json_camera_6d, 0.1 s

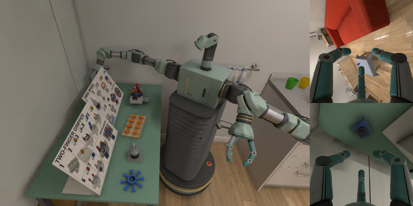R -512 -202 1506, -40 82 41, 14 49 -86, 64, tips 0 -40 147, 35 20 146, -34 20 146. L 321 226 709, -27 96 -8, -9 6 99, 59, tips 0 38 146, 32 -19 147, -32 -19 147. Base. Camera 1711, 3 -78 -62
{"right": {"position": [-0.512, -0.202, 1.506], "rotation": [0.906, 0.289, 0.311, 0.138, 0.492, -0.860], "gripper": 0.064, "thumb": [0.000, -0.040, 0.147], "index": [0.035, 0.020, 0.146], "middle": [-0.034, 0.020, 0.146]}, "left": {"position": [0.321, 0.226, 0.709], "rotation": [-0.959, -0.273, -0.075, -0.094, 0.059, 0.994], "gripper": 0.059, "thumb": [0.000, 0.038, 0.146], "index": [0.032, -0.019, 0.147], "middle": [-0.032, -0.019, 0.147]}, "base": [0.000, 0.000, 0.000]}

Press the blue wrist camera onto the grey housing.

{"right": {"position": [-0.504, -0.204, 1.510], "rotation": [0.920, 0.262, 0.293, 0.129, 0.505, -0.853], "gripper": 0.064, "thumb": [0.000, -0.040, 0.147], "index": [0.035, 0.020, 0.146], "middle": [-0.034, 0.020, 0.146]}, "left": {"position": [0.322, 0.226, 0.709], "rotation": [-0.959, -0.274, -0.076, -0.096, 0.058, 0.994], "gripper": 0.060, "thumb": [0.000, 0.037, 0.146], "index": [0.033, -0.019, 0.147], "middle": [-0.033, -0.019, 0.147]}, "base": [0.000, 0.000, 0.000]}
